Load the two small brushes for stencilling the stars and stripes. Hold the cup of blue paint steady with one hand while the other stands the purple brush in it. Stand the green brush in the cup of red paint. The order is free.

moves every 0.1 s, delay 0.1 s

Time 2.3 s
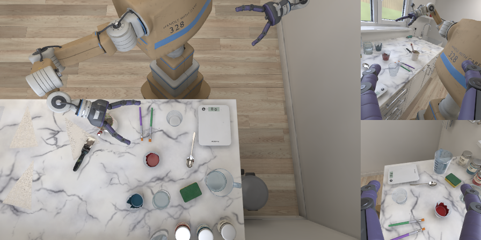C576 R455690293585550484479503402126t500426646i500574647e376682349 L566688392411507455454472585126t500575646i500426647e610709469

R500498502 L500499502
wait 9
R500496502e499495501 L500496502
R500490502e498485505 L500490502e500492498
R500482502e497475506 L500482502e499485497
R500474502e498469506 L499475502e500478497
R500472502e499469504 L499473502e500476497
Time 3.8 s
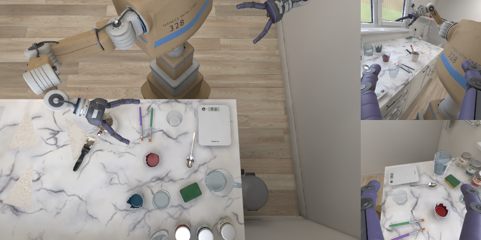C576 R455683293585550484479503402126t500426646i500574647e375673351 L566682392411507454454472585126t500575646i500426647e610703468

R500474502e499471503 L500475502e500477498
R500476501e499473503 L500476502e500478498
R500479502e499476503 L500480502e500480499
R500479502e499477502 L500480502e499480499
R500478502e499475503 L500479502e499479499
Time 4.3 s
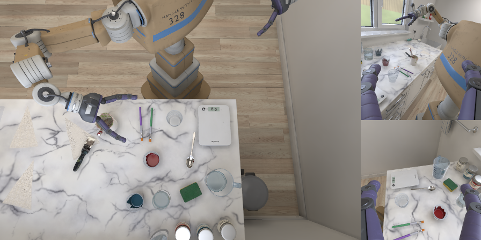C576 R455672293585550484479503402126t500426646i500574647e375660353 L566671392411507455454472585126t500575646i500426647e610693468

R500482502e499475504 L500482502e499480500
R500490502e499483504 L500490502e499487501
hold
hold
hold
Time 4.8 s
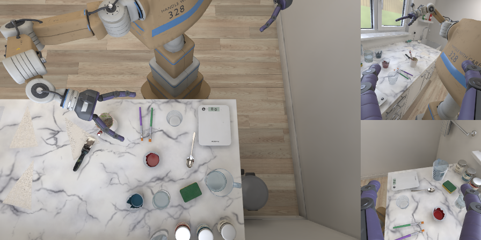C576 R455667293585550484479503402126t500426646i500574647e374653355 L566666391411507454454472585126t500575646i500426647e610687468

hold
R501510503493496502500t500502500i500498500 Lt500498500i500503500
R504524503486492504500t500512500i500488500 Lt500488500i500512500
R512536498479492508500 Lt500488500i500512500
R520541491475495510500t500510499i500489499 Lt500489500i500511500
R527544487473497512500t500507499i500490499 Lt500493500i500511500
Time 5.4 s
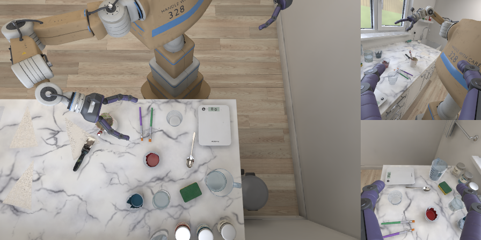C576 R459679292583553480489481402109t500437646i500563647e374655355 L566666392411507454454472585110t500563646i500437647e610687468

R529544486473498514500t500506500i500489500 Lt500494500i500511500
R528543487473498517500t500506500i500488500 Lt500495500i500511500
R527542488474498518500t500506500i500487498 Lt500494500i500511500
R524542490475498520500t500507500i500488494 Lt500493500i500511500
R520541494476498522500t500508500i500487489 Lt500492500i500511500
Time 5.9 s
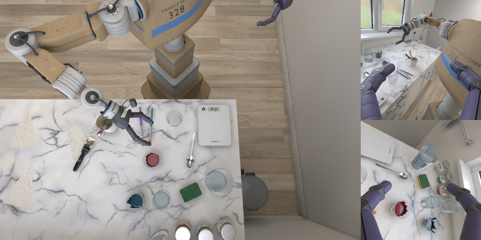C576 R473702284569559458505439421083t500446646i500546646e379656342 L566666391411507454454472585085t500554646i500453647e610687468

R515540499478497523500t500508500i500487486 Lt500492500i500511500
R511540503480496524500t500508497i500489490 Lt500492500i500512500
R505540508482496525500t500508493i500490494 Lt500492500i500511500
R500539513484496526500t500508490i500491498 Lt500492500i500505500
R494539519486495528500t500512487i500494499 Lt500489500i500505500
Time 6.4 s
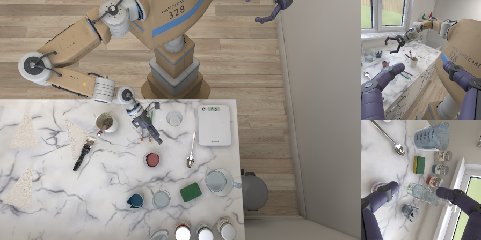C576 R478724283546565440540424448052t500459641i500527631e392659325 L566666391411507454454472585057t500541646i500469647e610687468

R488538523488494528500t500511491i500495500 Lt500488500
R482539529489492528500t500509494i500495500e530519480 Lt500498499i500507498
R475539533491492528500t500506498e527522484 Lt500496500i500501500
R469537536493491528500t500505499
R465537541495490528500t500506500 Lt500496500
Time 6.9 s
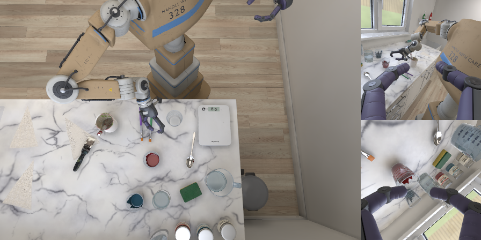C576 R468746299518570431582450472029t500474630i500519631e407670315 L566666392411507454454472585041t500531646i500473647e610687468

R464535540496488526500t500504499i500498499 Li500499500
R462532539497486524500t500505499i500495498
R463530538498483523500t500499500i500499500
R465527534499482521500t500501500i500496499e518526502
R471526525500484517500t500501501i500503501e515522503
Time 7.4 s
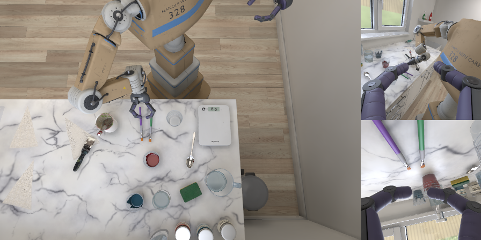C576 R452761317508571430599485496021t500478629i500516630e418685314 L566666392411507454454472585040t500529646i500472647e610687468

R478522516501488513500e508517505
R488513508501494507500e501510505
hold
hold
hold
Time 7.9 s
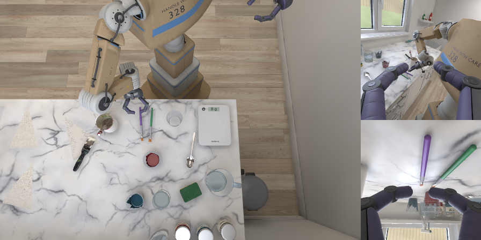C576 R444769322508573432599500511022t500480630i500519630e420690315 L566666392411507455454472585040t500529646i500472647e610687468

hold
hold
R499498501 L498497503
hold
hold
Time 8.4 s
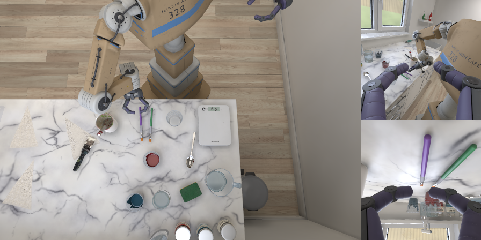C576 R444769322508573432599500511022t500480630i500519630e420690315 L566666392411507454454472585040t500529646i500472647e610687468

hold
R501509498
R502520495
R503525495
R502524497
R501520499
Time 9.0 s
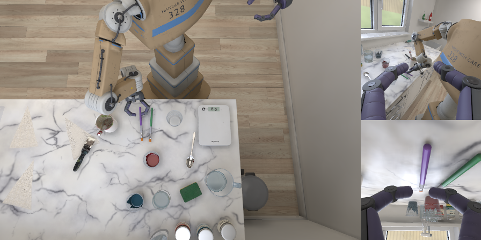C576 R445778320508573432599499511022t500480630i500519630e428695316 L566666392411507454454472585040t500529646i500472647e610687468

R500515500
R500507501
hold
R499499501
Rt500506500i500495500
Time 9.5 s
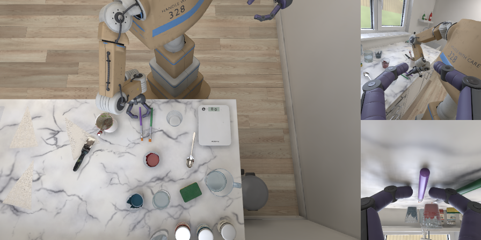C576 R445782320508573432599500511022t500480630i500519630e432698317 L566666392411507454454472585040t500529646i500472647e610687468

hold
Ri500495500
Rt500503500i500495500
Rt500502500i500495500
Rt500503500i500495500
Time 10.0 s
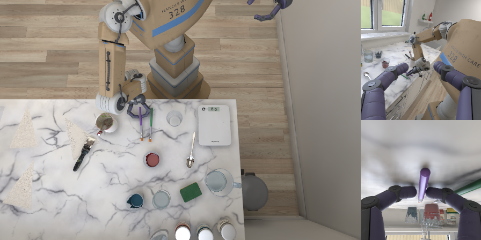C576 R445782320508573432599500511010t500487630i500513631e432698316 L566666392411507454454472585040t500529646i500472647e610687468

Rt500503500i500495500
Rt500499500i500499500
Rt500502498i500495497
Rt500505496i500491494
Rt500508495i500488492
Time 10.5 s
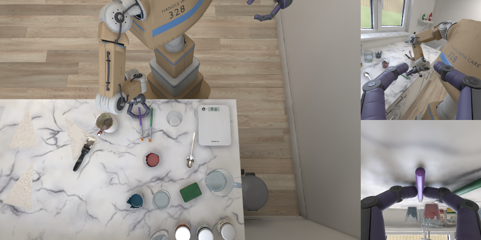C576 R445782320508573432599500511005t500488630i500509630e432698316 L566666392411507454454472585040t500529646i500472647e610687468

R500498501t500508495
R500497501t500507496i500489494
R499496501t500504498i500493497
R499496501
hold
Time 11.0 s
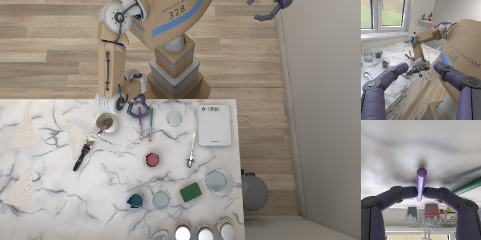C576 R445782320508573432599500511005t500488630i500509631e431697316 L566666392411507455454472585040t500529646i500472647e610687468

hold
hold
R501486500i500495497
R505472497499500500500t500503498
R515463489497502498500
R527460481496504496500
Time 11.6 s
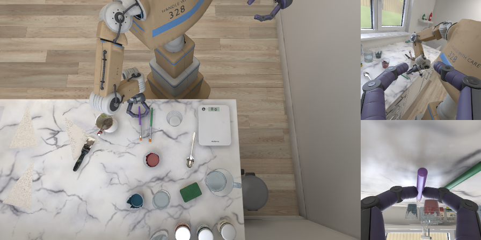C576 R447774319507573432599500511005t500488630i500509631e423691315 L566666392411507455454472585040t500529646i500472647e610687468

R537460476495508491500
R543462474495512486500t500504498
R546464474495514483500i500493496
R548465475496514482500t500505498
R549467477496514481500
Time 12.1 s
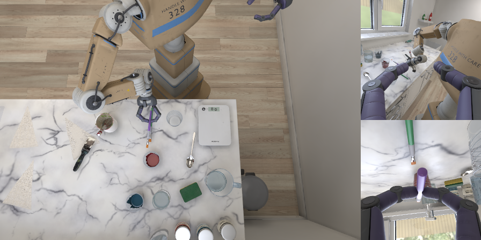C576 R470754304507565424597477489005t500488630i500509631e416685315 L566666392411507455454472585040t500529646i500472647e610687468

R551468479496514480500e523508495
R553469481496512478500e529509494
R554469482497509477500e529506494
R553470485498505476500
R554470488500500474500 L498500500t500495500i500505500
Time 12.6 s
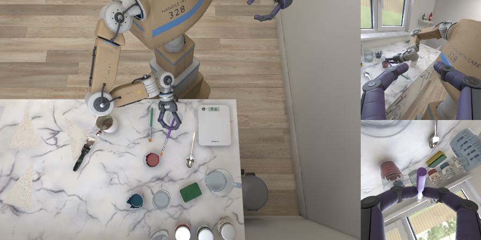C576 R494740294513558420581447474005t500488630i500509631e428689312 L566666392411507454454472585040t500529646i500472647e610687468

R555471492503496472500 L496506492498498498500t500497499i500505499e500500501
R553474496506493473500 L494512483496495497500t500496500i500504500e500501503
R543480500507492478500 L494514480495494496500t500497499i500504499e498504502
R530486504507493484500 L494513481496493496500t500498500i500501500
R524489506507493487500 L494513481496493496500t500498499i500505499
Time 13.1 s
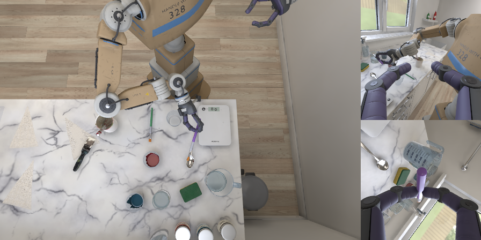C576 R520727291542553426554420473005t500488630i500509631e431690312 L565671385414508449449479583030t500524645i500478646e609689469

R524489506507493487500e495553535 L494513481495493496500t500501501i500499501
R522489506507494488500e502563548 L495513482495494495500t500500501
R517491505507495490500e511560556 L495513483496494495500
R512494504507495492500e521550556 L496512484496493495500i500499500
R510494503507496493500e529534546 L496511485496493495500
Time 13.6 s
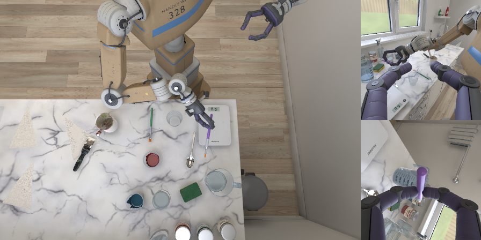C576 R532723294560552439540415466005t500488630i500509631e435718336 L563678374421511439438489578030t500523646i500477647e606694466

R511494504507496493500e535523536 L495512484496493495500
R514493507509495492500t500503499i500495497e541512523 L495514481496493495500
R517493511512493492500t500502499i500496498e542501507 L494517476495491493500
R520493515514491492500e536492492 L492519472494489491500
R521494518516489492500i500495497e521485477 L491522469494488489500
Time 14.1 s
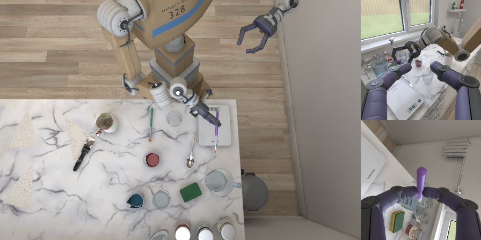C576 R542720299574552457531417454005t500488630i500509631e454724346 L560687362433513427426505568030t500523646i500477647e602700463

R522494524521487493500t500503498e509478464 L489527463494485486500
R522494529526485494500i500494497e502473458 L488530457493483484500
R521496532528484497500t500504498i500494496e500470459 L487530455494482483500
R517498532528484500500i500493496e501471464 L488526459496483483500
R513497531528484502500e502470468 L489518467497485485500
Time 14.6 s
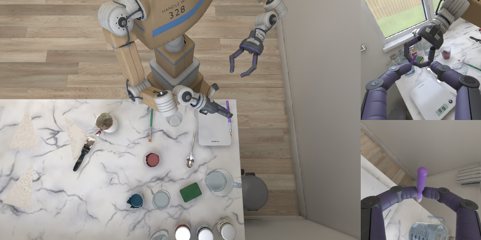C576 R553718314584554500539440430005t500488630i500509631e456712328 L555702340460519410416532544030t500523646i500477647e590710454

R508498525524487502500e503474476 L492511477498489488500
R503498513513493502500e502484487 L496505489499494494500
hold
R500498503500499500500t500503498i500495497
R500499502t500502499i500496498
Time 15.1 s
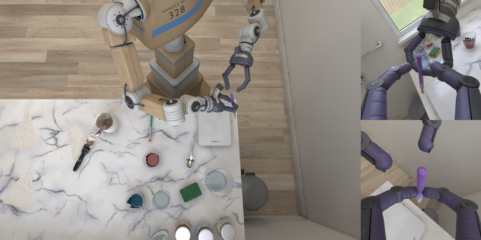C576 R555718321581554522549457424005t500488630i500509631e456705322 L553706333471521407416541535030t500523646i500477647e584713450

hold
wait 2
L500498501
hold
hold
L498501493t500497500i500503500
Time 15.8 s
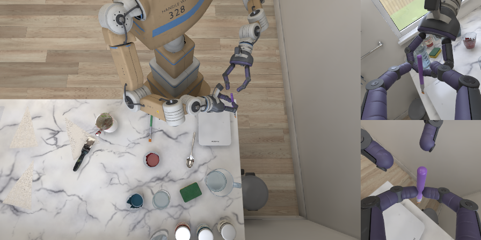C576 R556718321581554522549457424005t500488630i500509631e456705322 L554706333471521407416541535030t500523646i500477647e584712450

L496503485t500496499i500505499
L495504484t500498500i500503500
L495503488i500501500
Ri500496497 L497501495
L499499500
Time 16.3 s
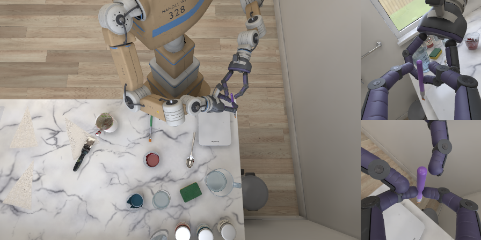C576 R555718321581554522549457424005t500488630i500509631e456705322 L552708326471521407416541535024t500521646i500480646e581712444

Ri500495497
Rt500503498 Lt500494500i500504500
hold
Lt500494500i500505500
Lt500494500i500505500
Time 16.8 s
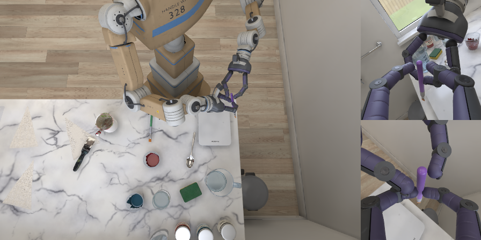C576 R555718321581554522549457424005t500488630i500509631e456705322 L552708326471521407416541535015t500515646i500484646e581712444

Lt500494500i500505500
Lt500494500i500505500
Lt500494500i500505500
Lt500497498i500504498
Lt500494496i500510495
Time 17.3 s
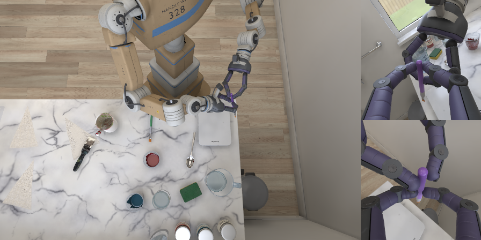C576 R555718321581554522549457424005t500488630i500509631e456705322 L552708326471521407416541535006t500509647i500487647e581712444

Lt500491495i500516493
Li500514494
Li500514494
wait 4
L500499502
hold
hold
Rt500501499i500497498
Rt500500499i500499500
Rt500498500i500502500
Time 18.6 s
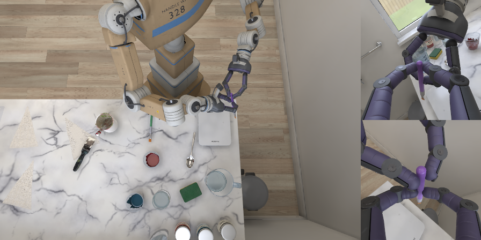C576 R555718321581554522549457424005t500488630i500509631e456705322 L552708326471521407416541535005t500509646i500488646e581712444

Rt500496500i500505500
Rt500490500i500512500
hold
Rt500495500i500507500 L500498502
hold
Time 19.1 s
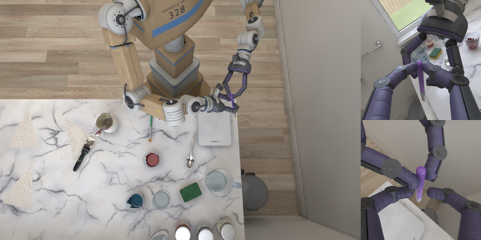C576 R555718321581554522549457424026t500478630i500520631e456705322 L552708326471521407416541535005t500509646i500488646e581712444

hold
hold
R495495500t500491500i500511500e496496495
R485488497t500486507i500522515e484489487
R473483491501504500500t500472515i500528515e469483482
R464480482503511501500t500475514e459482484
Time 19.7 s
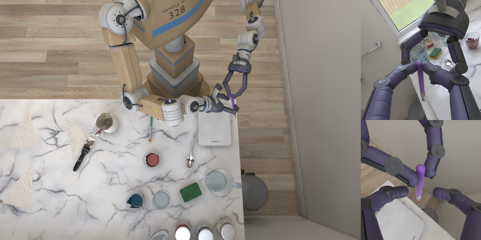C576 R552716320581554521548457424050t500468634i500535639e449702318 L552708326471521407416541535005t500509646i500488646e581712444

R459484473504516502500i500514504
R460490464505519502500
R462497457505521502500
R464501455505521501500t500498500i500502500 L501499502
R463504455504520501500t500499500
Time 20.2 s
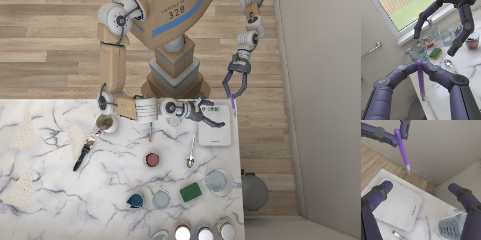C576 R532711301583556499523465409091t500446646i500554647e428697317 L552708326471521407416541535005t500509646i500488646e581712444

R462506456504519501500
R461508457504519501500
R460510457505520501500
R460512459504520501500
R460514461504519500500
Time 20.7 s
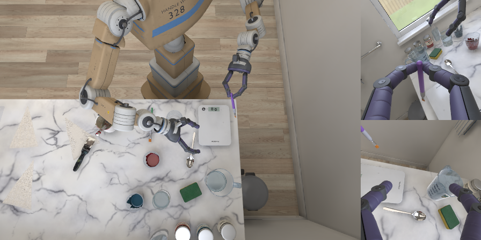C576 R511716277578558477491473404092t500445646i500554646e414695321 L552708326471521407416541535005t500509646i500488646e581712444

R459515463504519499500
R458516464504520499500
R458517466504520500500
R456519466504521500500
R455520467504521499500
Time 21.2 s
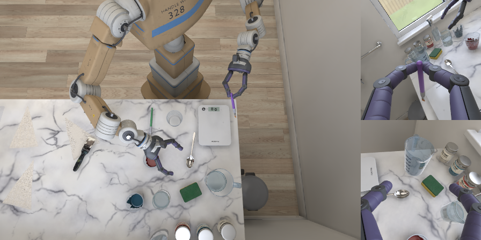C576 R489725257567560456459481411092t500445646i500554646e406696327 L552708326471521407416541535005t500509646i500488646e582712444

R456521470504520499500
R455523472504520498500
R454525473503521498500
R454526475503522498500
R454527477504523498500
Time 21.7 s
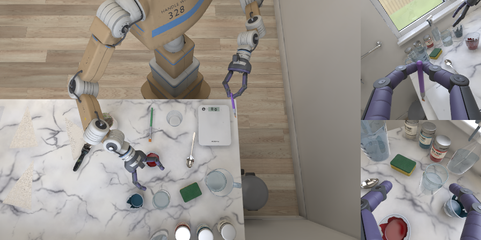C576 R463739239548562438427490433092t500445646i500554646e404700332 L552708326471521407416541535005t500509646i500488646e582712444

R456528478504523497500
R460529480503524497500
R469527481503523497500
R480524483503521497500
R490517488502516498500
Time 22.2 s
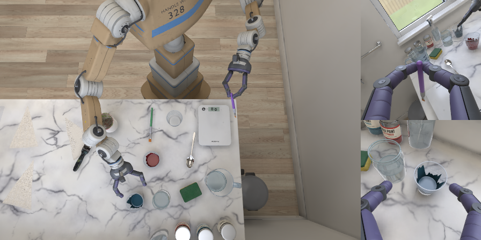C576 R444752229527564428407498463092t500445646i500554646e410706333 L552708326471521407416541535005t500509646i500488646e582712444

hold
R501500500
hold
R501498502
hold
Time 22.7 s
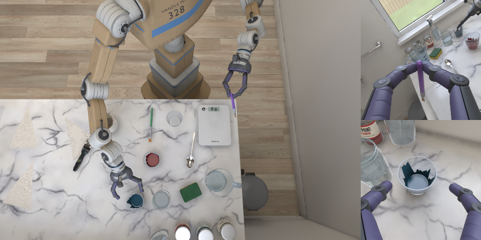C576 R442756226520565426404499473092t500445646i500554646e412707333 L552708326471521407416541535005t500509646i500488646e582712444

hold
R502497503
R502496503
hold
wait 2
R503506493
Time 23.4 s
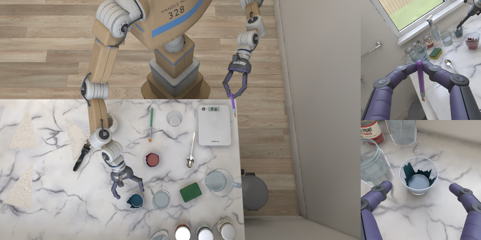C576 R443755226520565426404499473092t500445646i500554646e412707333 L552708326471521407416541535005t500509646i500488646e582712444

R507513485
R509517482
R508516483t500506500i500495500
R506512487
R504507491i500495500
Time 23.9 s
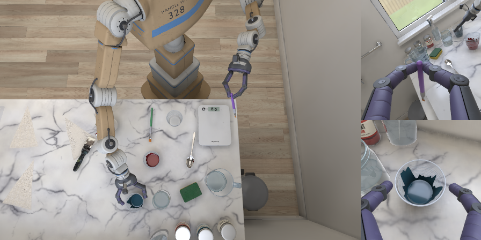C576 R446764217521565427404500473085t500449646i500551646e424704324 L552708326471521407416541535005t500509646i500488646e582712444

R502502497i500495500
Ri500498500
Ri500495500
Rt500502500i500495499
Rt500504500i500495497
Ri500495495
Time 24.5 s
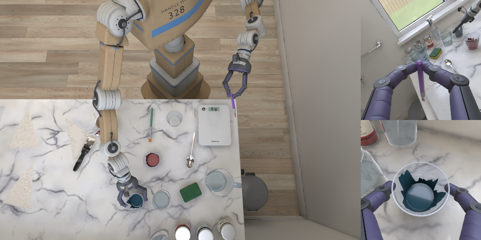C576 R447765216520565426404499473076t500452646i500544646e426703322 L552708326471521407416541535005t500509646i500488646e582712444

Rt500503500
Rt500499500i500498500
Rt500503500i500494502
hold
Rt500505500i500493499
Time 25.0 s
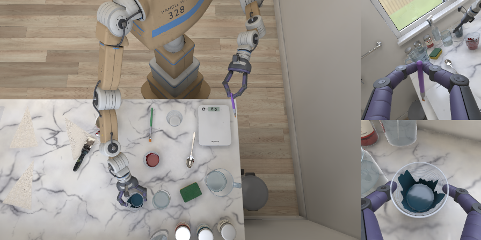C576 R447765216520565426404499473071t500454646i500541644e426703322 L552708326471521407416541535005t500509646i500488646e582712444

hold
hold
hold
hold
hold
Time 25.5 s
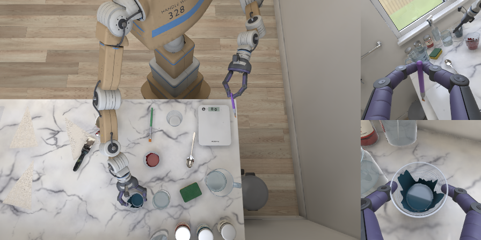C576 R447765216520565426404499473070t500454646i500540643e426703322 L552708326471521407416541535005t500509646i500488646e582712444

R499497503
hold
hold
hold
R501485505t500506500i500493499 Lt500492497i500512495
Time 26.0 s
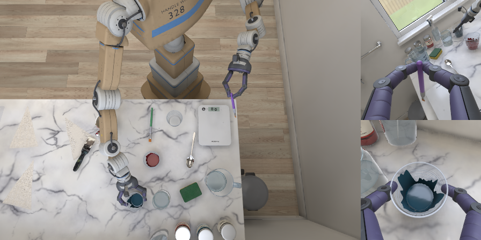C576 R446765216520565426404499473070t500454646i500540643e426703322 L552708326471521407416541535005t500509646i500488646e582712444

R501472508i500493498 Lt500493497i500511495
R503464517500496500500e473502512 Lt500494497i500510496
R507462526500492499500e469499514 Li500509496
R511463534500486499500 Lt500494498
R514467537500482500500 Li500508497
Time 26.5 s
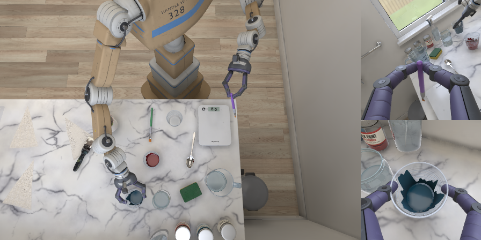C576 R449751223526564428406500466069t500455646i500540642e412704329 L552708326471521407416541535005t500510646i500488646e582712444

R517471540500480500500
R519475540500480500500 Lt500494498
R522477541500479499500
R524480540501479499500
R527482540501479499500
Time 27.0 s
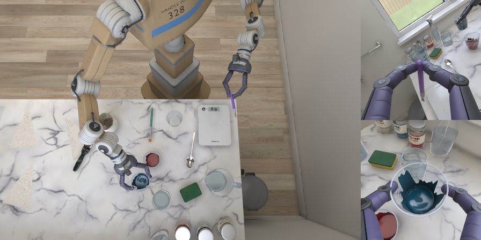C576 R459738243548564440423499437069t500455646i500540642e403702334 L552708326471521407416541535005t500510646i500488646e582712444

R528483539501479500500e493491498
R530485539500479500500e495491496
R531487539501479499500
R532489537501480499500
R534490536501480499500 L500496501
